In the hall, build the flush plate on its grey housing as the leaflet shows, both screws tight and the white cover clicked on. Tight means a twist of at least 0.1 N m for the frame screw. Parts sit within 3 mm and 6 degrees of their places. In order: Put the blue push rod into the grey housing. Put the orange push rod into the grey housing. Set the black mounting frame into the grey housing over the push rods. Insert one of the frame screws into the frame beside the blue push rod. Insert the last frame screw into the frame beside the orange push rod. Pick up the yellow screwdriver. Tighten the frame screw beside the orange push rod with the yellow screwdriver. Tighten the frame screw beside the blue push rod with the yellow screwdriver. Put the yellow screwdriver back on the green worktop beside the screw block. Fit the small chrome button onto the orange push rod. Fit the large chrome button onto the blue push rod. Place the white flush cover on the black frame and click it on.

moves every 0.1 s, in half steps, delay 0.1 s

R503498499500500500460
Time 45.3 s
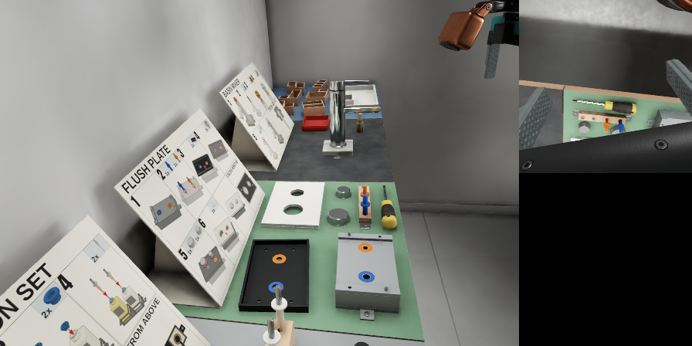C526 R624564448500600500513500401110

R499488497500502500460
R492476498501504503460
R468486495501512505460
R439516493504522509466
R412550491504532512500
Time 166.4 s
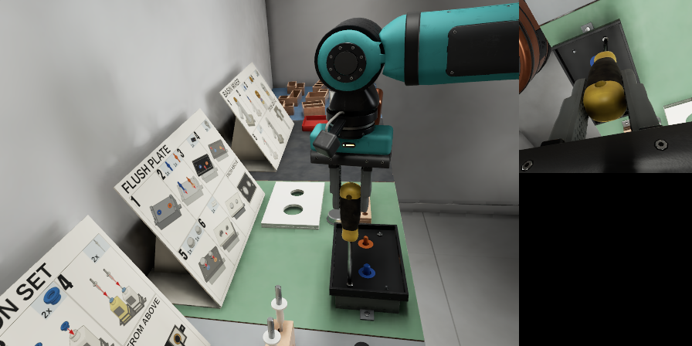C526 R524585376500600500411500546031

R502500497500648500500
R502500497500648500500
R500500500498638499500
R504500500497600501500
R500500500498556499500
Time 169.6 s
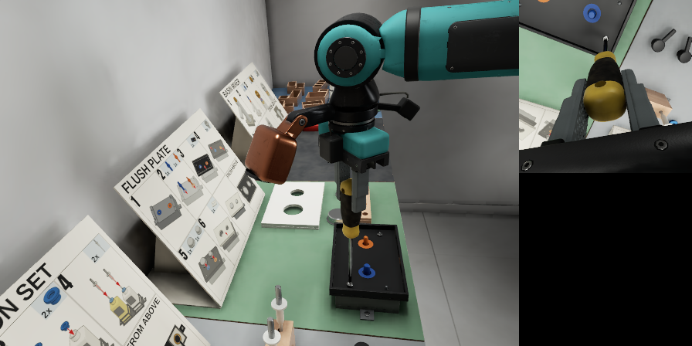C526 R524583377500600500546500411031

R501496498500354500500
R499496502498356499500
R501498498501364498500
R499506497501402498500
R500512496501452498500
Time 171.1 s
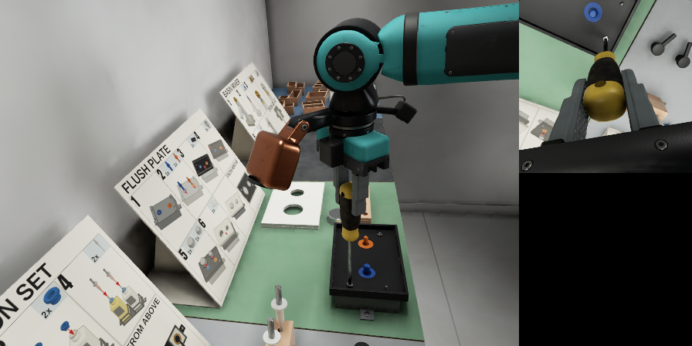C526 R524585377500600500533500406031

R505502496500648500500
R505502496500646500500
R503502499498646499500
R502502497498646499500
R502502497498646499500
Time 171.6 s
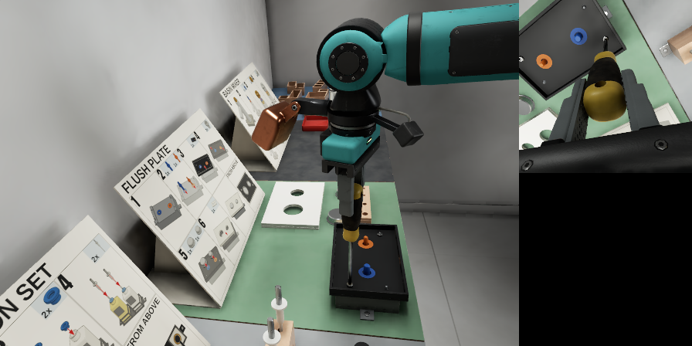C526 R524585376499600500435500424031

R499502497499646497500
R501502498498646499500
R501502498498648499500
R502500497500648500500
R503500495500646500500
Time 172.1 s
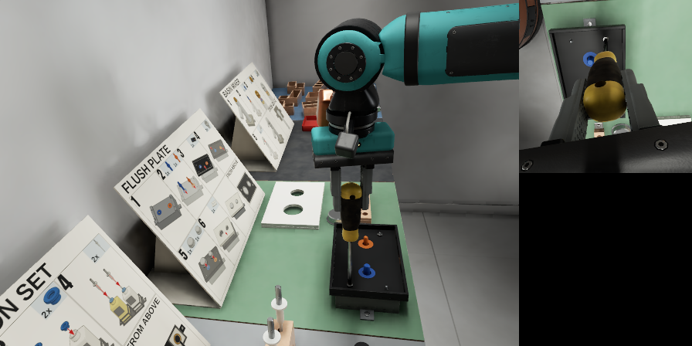C526 R524585376499600500401499517031

R501500498498646499500
R501500498498646499500
R500500500498646499500
R500500500498638499500
R500500500498600499500
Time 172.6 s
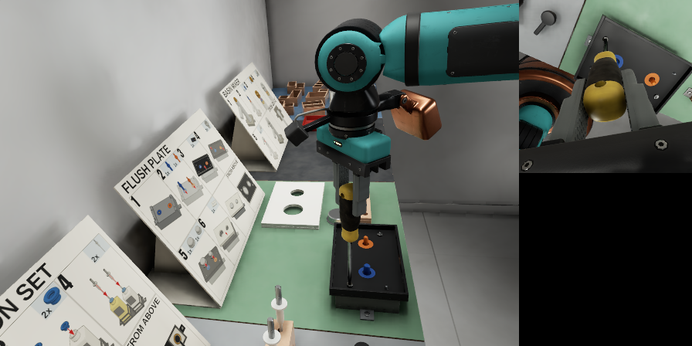C526 R524585376500600501464499593031

R500500500498556499500
hold
hold
hold
hold
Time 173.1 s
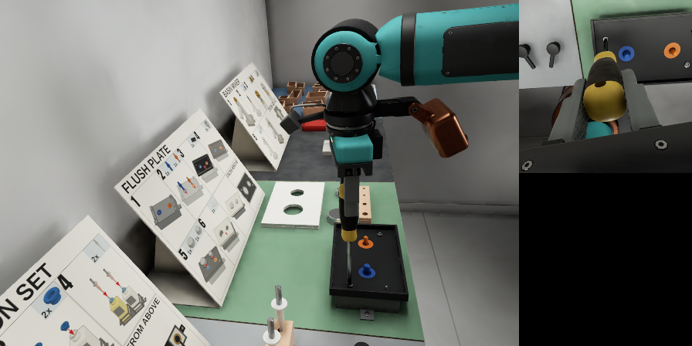C526 R523585377501600500508500600031

R504494498
R502488497500492500500
R505486499499454502500
R504486498499410502500
R507492497501376503500
R502496497502362501500
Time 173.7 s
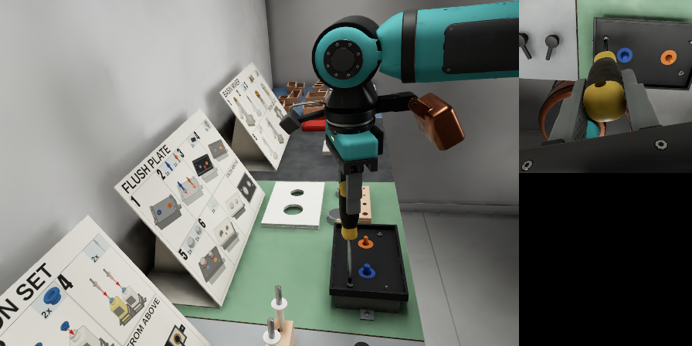C526 R524584376500600499495501600031

R502498497502356501500
R504496498502356501500
R504496498502356501500
R505496496502356501500
R502496497502354501500
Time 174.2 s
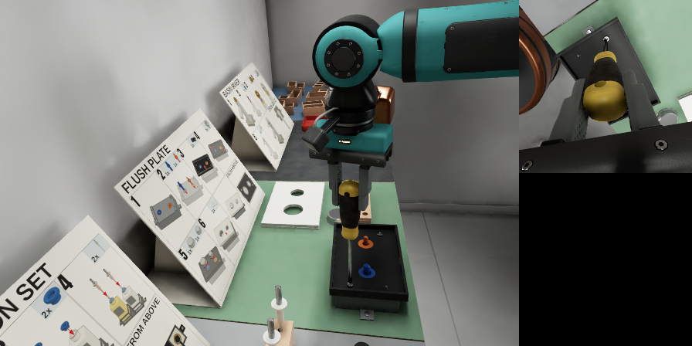C526 R524584376500600500409500542031

R502498501499354502500
R504496500499354502500
R504496500499356502500
R505496499501356503500
R501496498500356500500
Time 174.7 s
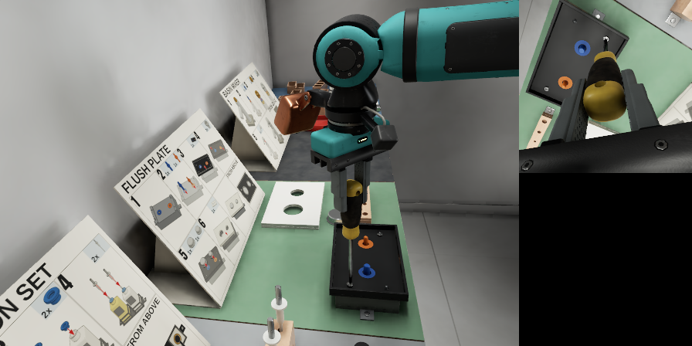C526 R524584376500600500418500443031

R501498498500356500500
R501498498500356500500
R504498500499354502500
R504496500499354502500
R503496499500354500500
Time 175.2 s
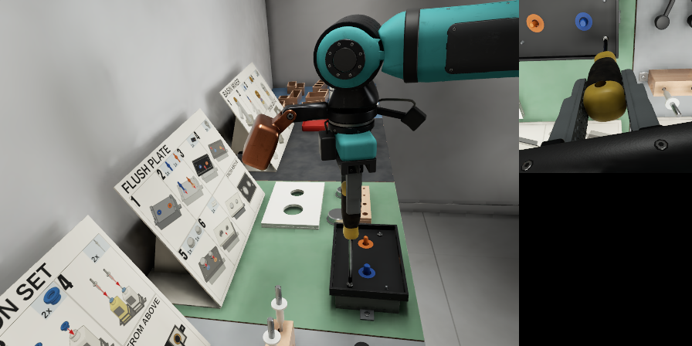C526 R524584376500600501507500400031

R501496498500356500500
R501496498500356500500
R499496502498356499500
R503496499500356500500
R499498497501362498500
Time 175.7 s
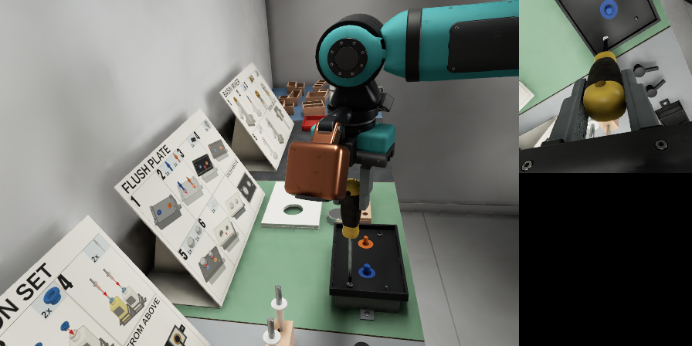C526 R524583377499600500589501455031

R500506496501400498500
R499512497501452498500
R503512499500524500500
R503506499500582500500
R505504499500618500500
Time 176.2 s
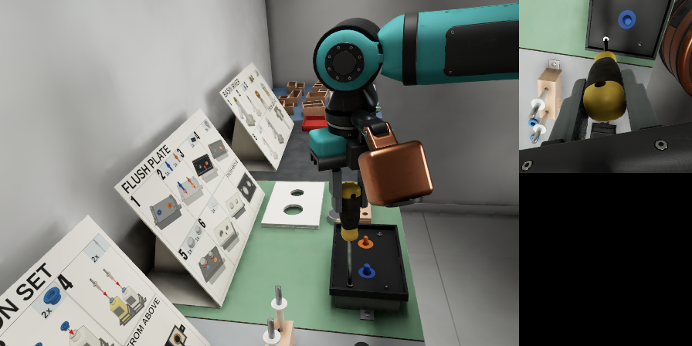C526 R524585376500600500599500512031

R504502500498634499500
R504502498500638500500
R505502496500638500500
R505502496500638500500
R505502496500640500500
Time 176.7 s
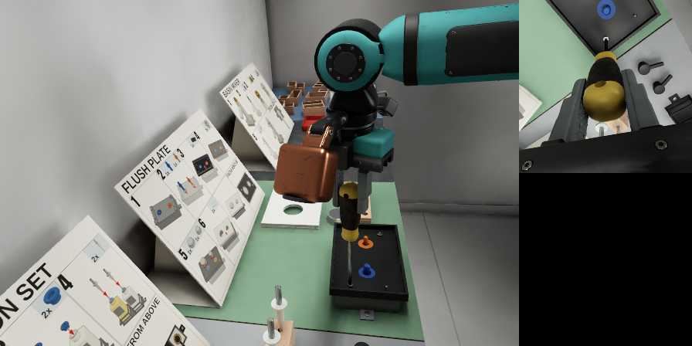C526 R524585377500600500572500430031

R503502499498640499500
R504502498498640499500
R504502498498638499500
R505502496500640500500
R503502495500640500500
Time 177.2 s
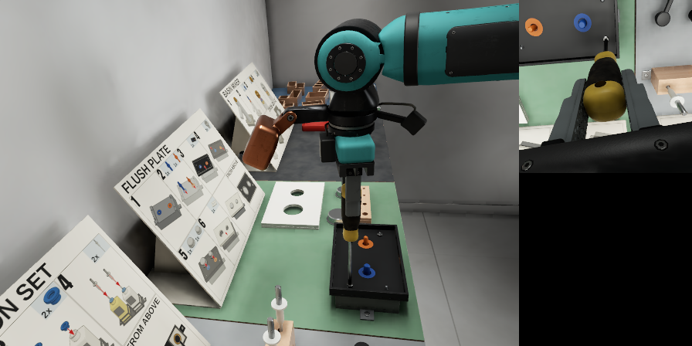C526 R524585377500600500482500402031

R502502497498640499500
R502502497498638499500
R501502498498638499500
R501502498498640499500
R501502494500634500500
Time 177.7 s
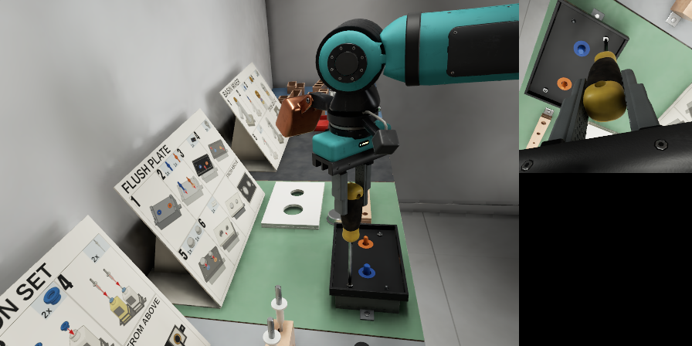C526 R524585377499600500412499452031

R503502495500598500500
hold
R501502498498522499500
hold
hold
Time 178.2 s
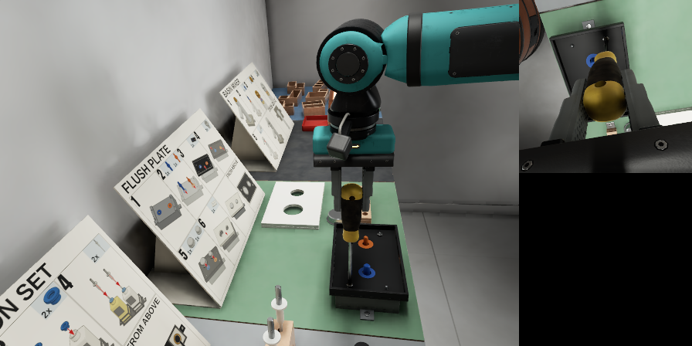C526 R524585376499600501402499520031

hold
R503480499
R508458507500502500500
R521438534505504499500
R538424565515504498500
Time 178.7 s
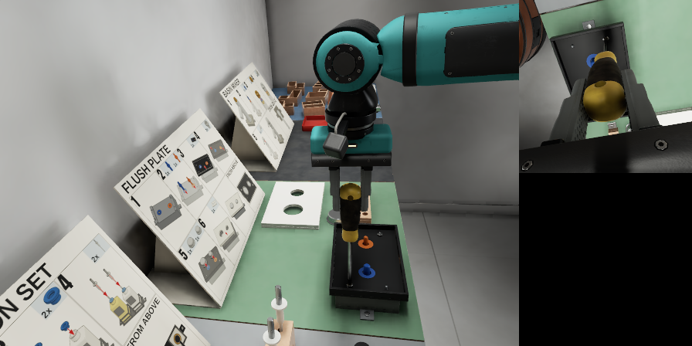C526 R524585376500600500402500521031

R555454594524502496500
R560488618526500492500
R569506629527500493500
R570512631530502493500
R572512632530502493500
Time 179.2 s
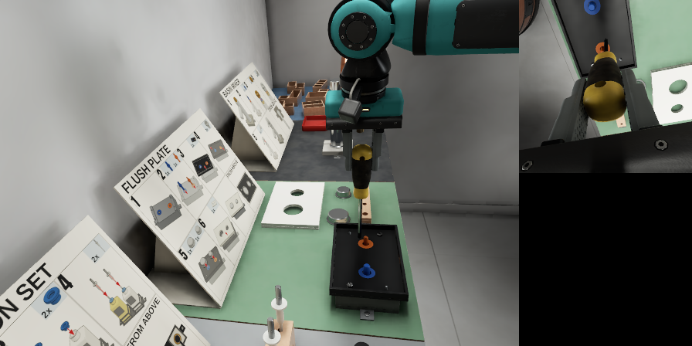C526 R534576395503599513403500522031

R572512632530500493500
R574514633530500493500
R574512633530500493500
R573512631532502494500
R572512632530502493500
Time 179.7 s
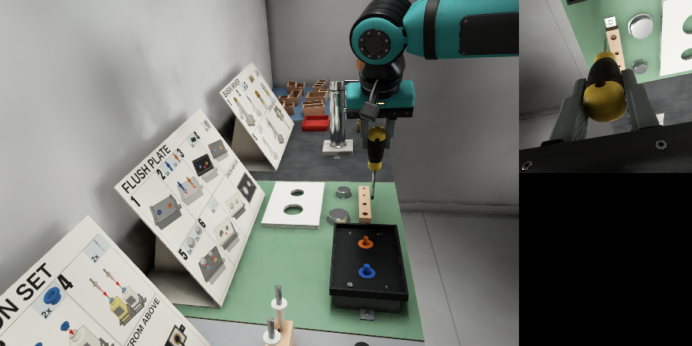C526 R548579422508594532403500523031

R571516630530500493500
R569522626527500493500
R560542609525500494500
R549562586522500495500
R533580557516500496500
